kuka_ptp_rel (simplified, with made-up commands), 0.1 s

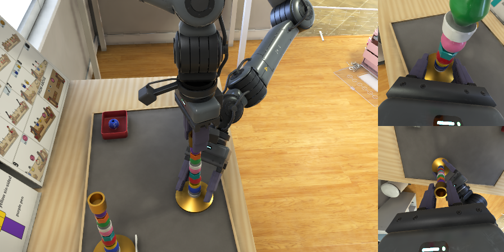R joints 106 14 -115 84 -71 18 70, 537 -81 212, 0 0 -100, -100 1 0, 29. L joints 39 22 -72 86 -15 -26 -128, 540 -84 36, 51 -62 -60, -77 -64 0, 61. Torso joints 529. Base. Camera 973 -292 738, -64 29 -71, 41 91 0

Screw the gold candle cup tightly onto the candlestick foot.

R: PTP_REL {A1 -0.13, A2 -0.01, A3 -0.13, A4 -0.01, A5 0.21, A6 -0.12, A7 11.88}
R: GRIP(0.0)
L: PTP_REL {A1 -0.06, A2 -0.09, A3 -0.09, A4 -0.29, A5 0.19, A6 0.19, A7 -0.15}
L: GRIP(59.9)
SET_torso({t1 1.7})
